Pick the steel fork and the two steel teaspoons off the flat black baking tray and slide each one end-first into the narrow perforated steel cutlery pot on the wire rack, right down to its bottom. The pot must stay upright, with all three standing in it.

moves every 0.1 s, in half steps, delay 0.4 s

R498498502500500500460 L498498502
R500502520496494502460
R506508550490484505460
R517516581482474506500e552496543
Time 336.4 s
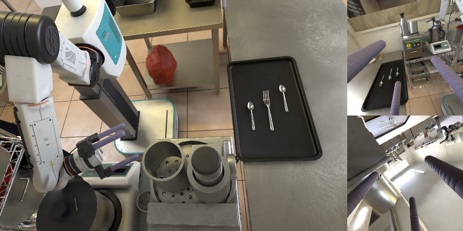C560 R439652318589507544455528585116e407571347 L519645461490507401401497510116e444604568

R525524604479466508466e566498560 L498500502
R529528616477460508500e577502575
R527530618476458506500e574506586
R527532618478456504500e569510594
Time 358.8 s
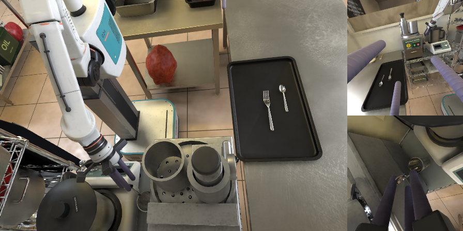C560 R433676286531581450405530489034e404559391 L519646461490507401401497510116e444604568

Re504500500
hold
hold
R502516496e514504483
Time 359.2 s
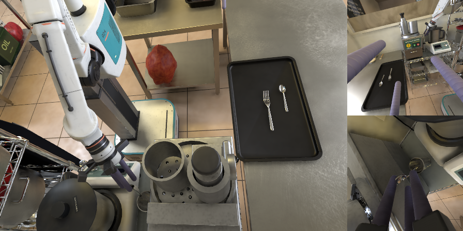C560 R434676286530580449405530490034e404560391 L519646461490507401401497510116e444604568

R503534492502500500500e527508465
R505548490504500502500e544514456
R503558492504498502500e566522456
R502564496504498502500e585534460
R500564498504500502500e591544466
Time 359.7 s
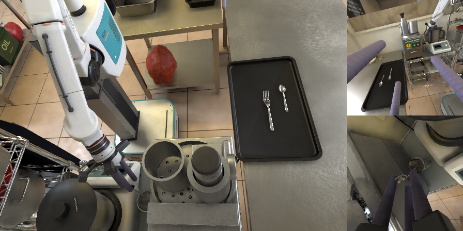C560 R434677286530580449405530490034e405560390 L519646461490507401401497510116e444604568

R500564498e577542463
R498562498502500502500e557538459
R496550500504500502500e541530464
R496538502e530524473
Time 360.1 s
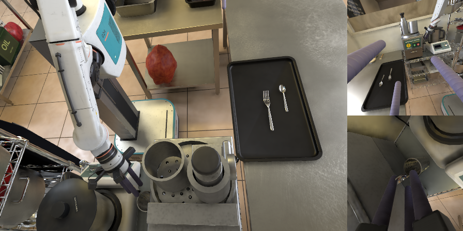C560 R436690284530582452405528490034e419565380 L519646461490507401401497510116e444604568

R498524502
R498514502
hold
R498500500
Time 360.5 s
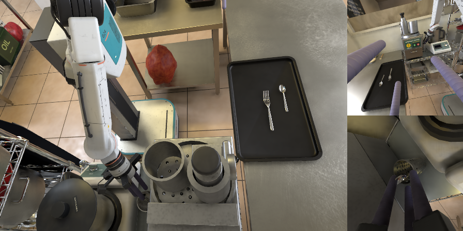C560 R436704283528584454404527491034e432573372 L519646461490507401401497510116e444604568

hold
hold
hold
hold
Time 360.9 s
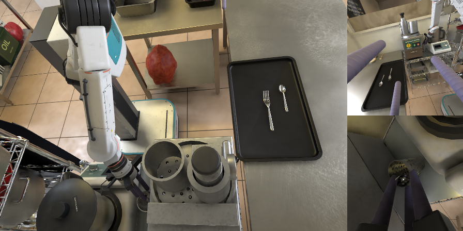C560 R436708284528584454404527491034e435575369 L519646461490507401401497510116e444604568

R498498502
R500498504
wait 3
R498498500500500500510
hold
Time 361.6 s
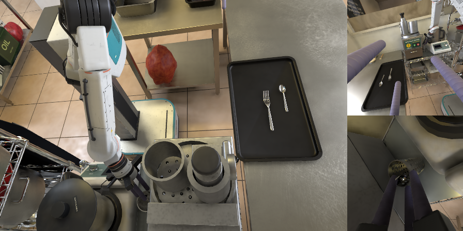C560 R436708284528584454404527491034e435575369 L519646461490507401401497510116e444604568

hold
hold
hold
hold
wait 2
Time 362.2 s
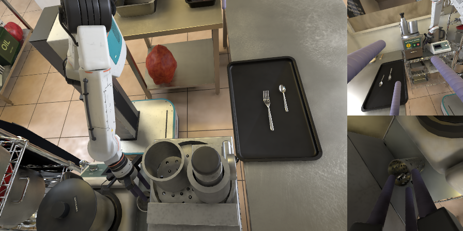C560 R436708284528584454404527491044e435575369 L519646461490507401401497510116e444604568

R494494505502500502500
R491484509
R489472515506500503500e474478522
R486464521509500505500e473476537
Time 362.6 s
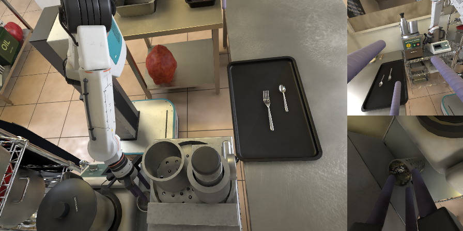C560 R436708284528584454404527491044e435575369 L519646461490507401401497510116e444604568

R484460524509500505500e488484547
R482460526511500507500e509498555
R482458528515500509500e530512564
R481456530517500511500e540522565
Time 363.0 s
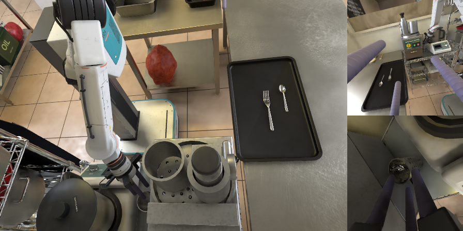C560 R435705286527586457404526492044e431572372 L519646461490507401401497510116e444604568

R481456530517500511500e533520555
R480458528517500511500
R482466522515500509500
hold
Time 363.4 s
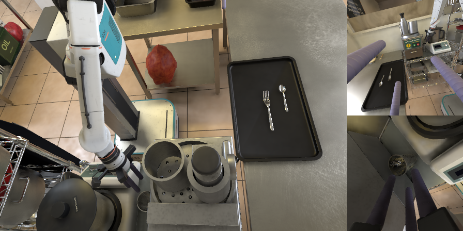C560 R432696291522590464403522494044e431571384 L519646461490507401401497510116e444604568

R496496500
hold
hold
hold
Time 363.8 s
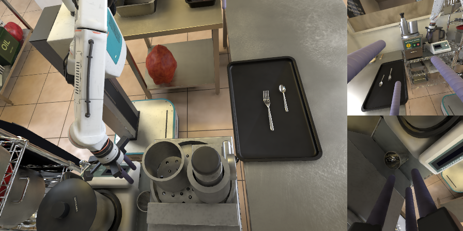C560 R428687297516595474401515496044e435573394 L519646461490507401401497510116e444604568

R492500521510494501504
R484500546522486502500
R484504570530478501500e484490495
R488508589534474503500e484490499
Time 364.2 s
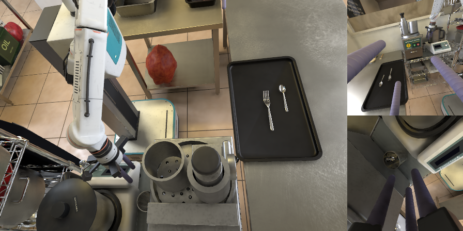C560 R428686297515596475401514496044e436573394 L519646461490507401401497510116e444604568

R498512609537470505500e487492507
R509518620539468505500e491496513
R521524625537468507500e497500516
R533524626535466507500e504504520
